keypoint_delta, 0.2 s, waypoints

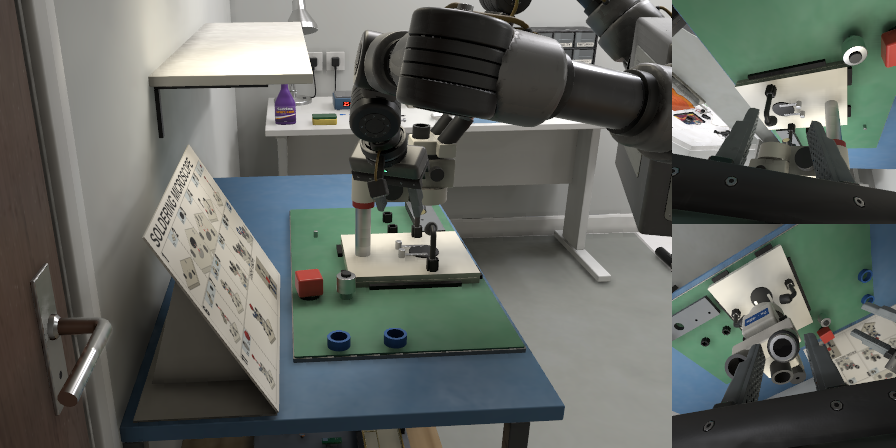R 227 267 1201, -28 95 -10, -15 -15 -98, 42. L 101 385 1049, 22 86 45, -90 0 44, 52. Camera 1360, 0 37 93, 100 1 0

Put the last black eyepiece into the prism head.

R508460523507502497506502498 L501500500
